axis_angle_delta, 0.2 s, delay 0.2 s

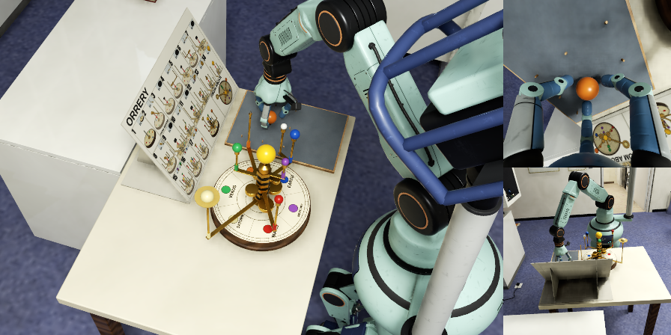R 413 -299 48, 0 1 -100, 85 53 1, 48, tips 0 -32 147, 28 16 147, -28 15 146. Base. Camera 113 698 1265, 19 -54 -82, -92 -38 4

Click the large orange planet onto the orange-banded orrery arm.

position: 0.0 0.0 0.0; gripper: 1.9; thumb: 0.0 1.0 -0.2; index: -1.1 -0.6 -0.2; middle: 0.9 -0.5 -0.1
